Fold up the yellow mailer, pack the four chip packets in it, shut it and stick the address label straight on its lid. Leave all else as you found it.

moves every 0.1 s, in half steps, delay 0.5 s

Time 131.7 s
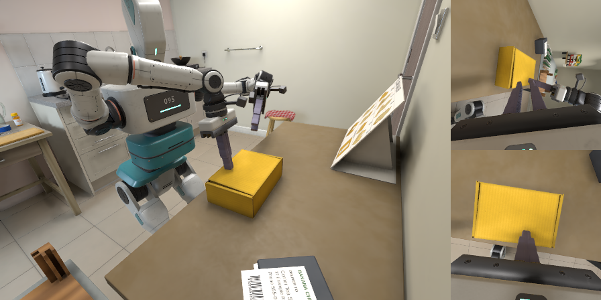C527 R494594398514599491446500416000e419510373 L519575436473547416501413451020e523564563

R492460496e484482505
R496480498
R498494498
hold
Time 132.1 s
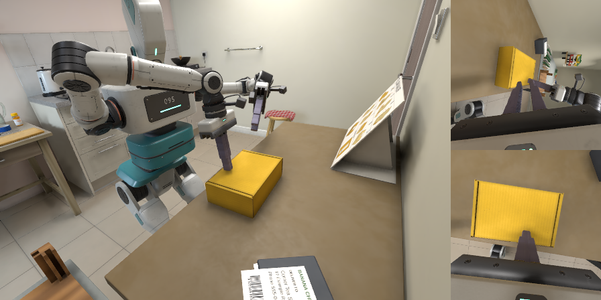C527 R493591397513599491446500416000e416508373 L519575436473547416502413451020e523565563

R500500500
hold
hold
hold
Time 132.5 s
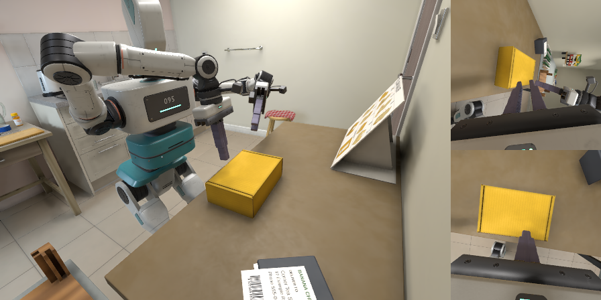C527 R491584397513599491446500416000e414505374 L519575436473547416502413451020e522564563

R500500502 L498498500
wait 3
R505506478502488498540 L504498494508504492506
R514512453502472496540 L509498485517508485500
R522518425502456492540 L515496471527510479500
